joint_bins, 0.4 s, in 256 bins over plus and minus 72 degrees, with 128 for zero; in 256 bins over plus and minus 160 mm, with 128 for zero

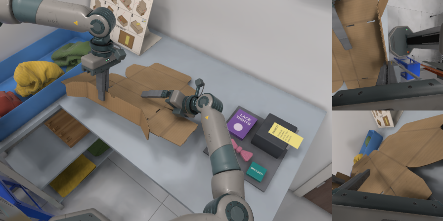R joints 71 38 -71 81 -56 60 8, 691 -67 79, 0 86 -51, 34 -48 -81, 128. L joints 118 17 -110 88 -47 89 -27, 546 50 196, -31 0 -95, -95 -1 31, 3. Torso joints 565. Base. Camera 230 -439 828, 49 34 -81, 54 -84 -3

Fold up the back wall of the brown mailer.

128 128 128 128 128 128 128 255 128 128 128 129 127 127 129 0 128 128 128 128
